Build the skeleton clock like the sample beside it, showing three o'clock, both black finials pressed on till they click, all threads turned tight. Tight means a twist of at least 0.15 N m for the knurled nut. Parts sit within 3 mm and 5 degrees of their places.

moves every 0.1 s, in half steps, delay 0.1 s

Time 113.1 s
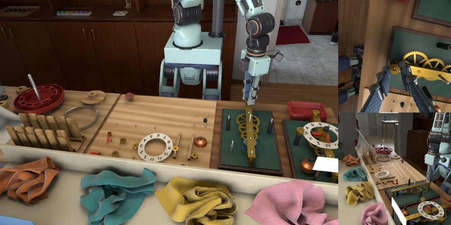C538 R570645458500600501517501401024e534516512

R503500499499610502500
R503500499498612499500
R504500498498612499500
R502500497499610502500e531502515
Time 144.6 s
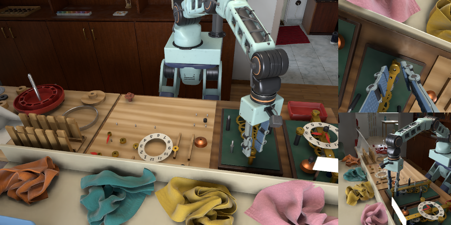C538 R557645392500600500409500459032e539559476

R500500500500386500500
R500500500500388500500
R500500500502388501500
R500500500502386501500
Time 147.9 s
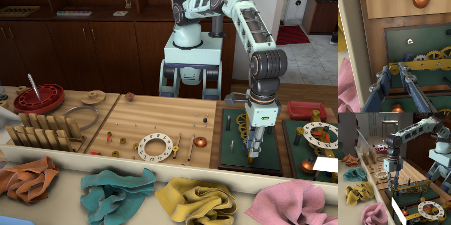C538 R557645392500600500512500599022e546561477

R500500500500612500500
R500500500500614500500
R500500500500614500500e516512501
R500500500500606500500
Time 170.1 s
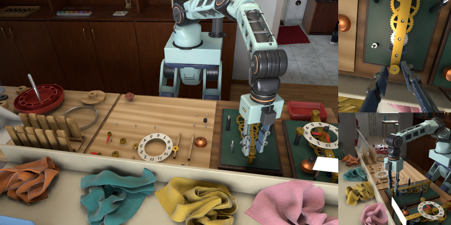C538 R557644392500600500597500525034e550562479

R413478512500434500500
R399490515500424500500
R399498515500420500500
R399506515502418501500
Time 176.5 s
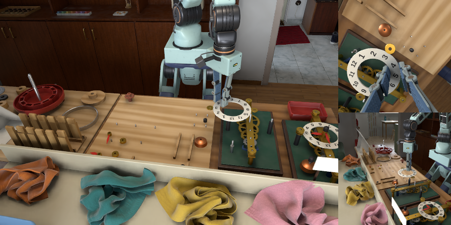C538 R542630437501600503439498579024e534517510

R578526513496498499500
R554546509
R526552505498500499500
R508542503
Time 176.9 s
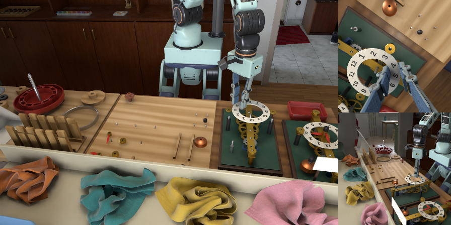C538 R556636440500600501438499579024e541519511

R500520500
hold
hold
hold
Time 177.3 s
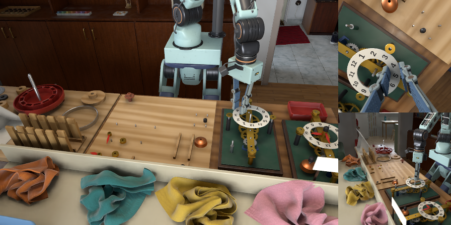C538 R557642440501600501438500579024e542520509

R500504500500504500500
R500508500499506502500
R500510500
R500510500498502499500
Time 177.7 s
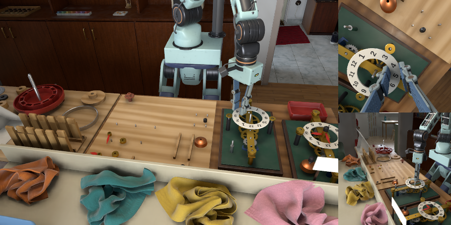C538 R557643440500600500440500580024e543521509

R500514500
R500516500
R500510500
hold
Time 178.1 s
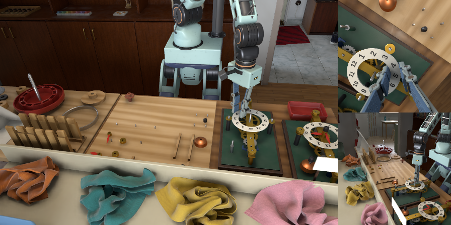C538 R557646440500600500441500581024e544522508

hold
R500500500500500500510
hold
hold
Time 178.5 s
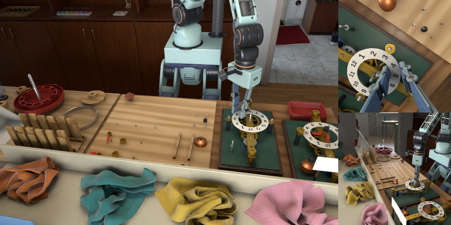C538 R557647440500600500441500581030e544522508

hold
R500496500
R497476501500498500500
R487456498500494500500
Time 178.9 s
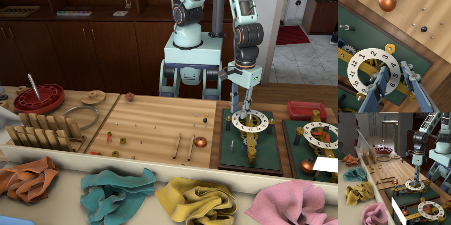C538 R557646440500600500441500580034e544522508

R452456492500482500500
R415470487500468500504
R397484485500462500500
R393494487502460501500
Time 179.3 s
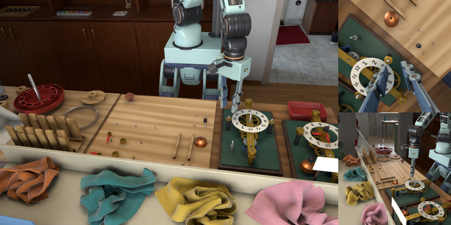C538 R547638438500600500430500572034e537518510

R392500486502460501500
R395504486500460500500
R393506484500458500500
R396508484500458500500
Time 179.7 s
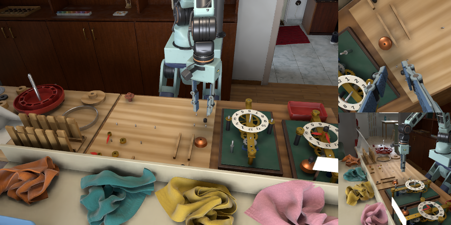C538 R520638435501600500410501544038e526517507

R395512486499460502500
R395514486499460502500
R395514486500460500500
R396516487500460500500
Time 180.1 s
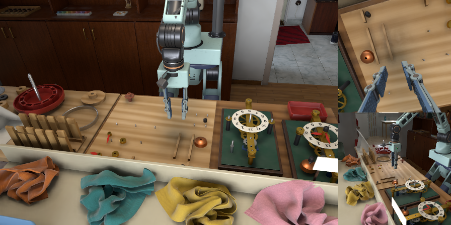C538 R497640431501600500401501514038e514520503

R397518485499460502500
R397520485499460502500
R395524486499460502500
R397526485500460500500
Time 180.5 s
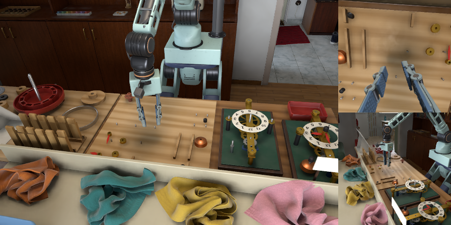C538 R474644428501600500401501484038e501526498

R399532486500462500500
R408538487499464502500
R431540493499472502500
R457536493497484501500
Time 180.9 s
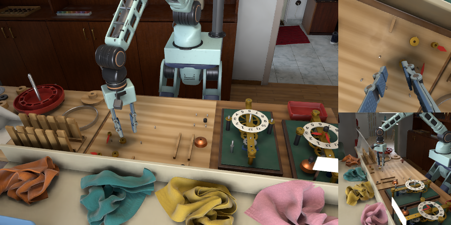C538 R453652425501600501410501457038e487535493

R481520497497492501500
R496506499
hold
hold
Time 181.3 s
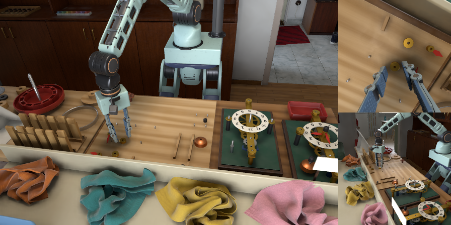C538 R449656425501600500412501452038e483540491

R500512500
R501524503
R501526503502502501500
R500520500500502500475
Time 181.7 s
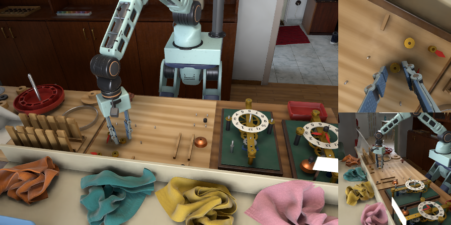C538 R450659425501600500412501452038e483541491

R501512498
hold
hold
hold
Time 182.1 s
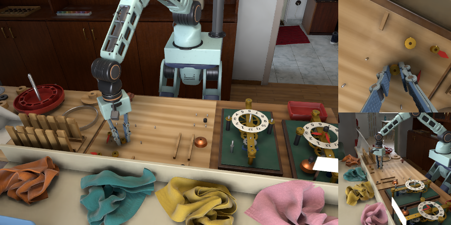C538 R450661425501600500412501453023e482542490

hold
R500496500
R500482500
R504466501500494500500
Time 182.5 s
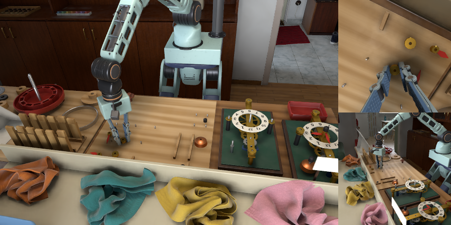C538 R450661425501600500412501453022e482542490

R527448503500476500500
R552438505502456501500
R575442506502436501500
R589454506502422501500e535456528
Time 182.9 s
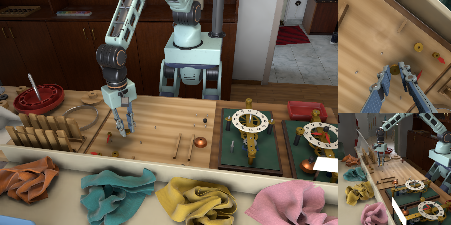C538 R455651426500600500421500438022e485535494

R595464508500414500500e533462526
R600470508501412498500e527468525
R600476508501410498500
R598478507501410498500
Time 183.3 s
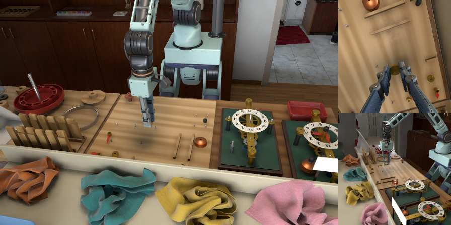C538 R479641428499600500482500402022e493526500

R603482508501410498500
R603486508500410500500
R601488507500410500500
R603488508501410498500
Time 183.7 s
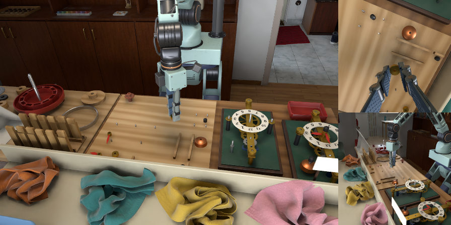C538 R501638429499600500549500413022e497522504

R600492508501410498500
R602496509501410498500
R603498508500412500500
R603500508500410500500
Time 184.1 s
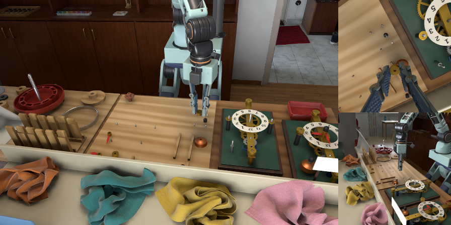C538 R520636431500600500590500456022e500521504

R595506508501414498500
R588510505501422498500
R564516504501444498500
R540518505498466499500
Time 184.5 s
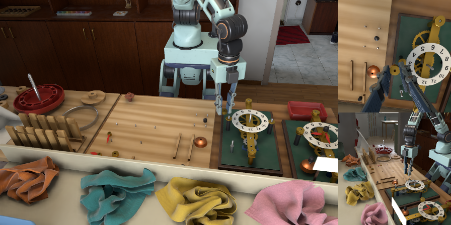C538 R542637433500600500598500520022e504524499

R518512502498484499500
hold
hold
R498500499500500500500
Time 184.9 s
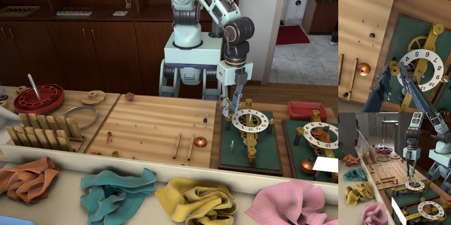C538 R547640433500600500594500535022e505526497

hold
R499504502
R497508505501500498500
R498510503
R498510499
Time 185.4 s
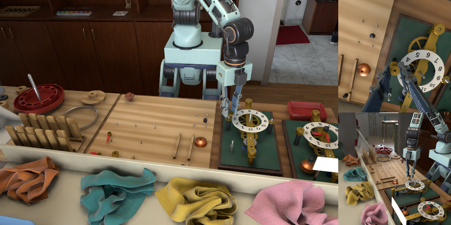C538 R547641434500600500594500535022e505526497

R498510499
R500512500
hold
hold
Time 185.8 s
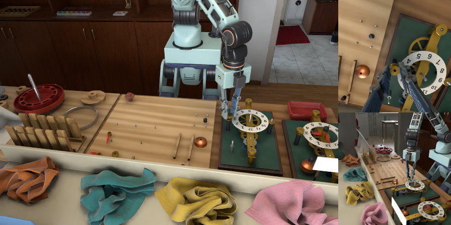C538 R547643434501600500594499535022e504527496

R501502498500546500500
R501502498500594500500
R501502498500610500500
R499502497502612501500
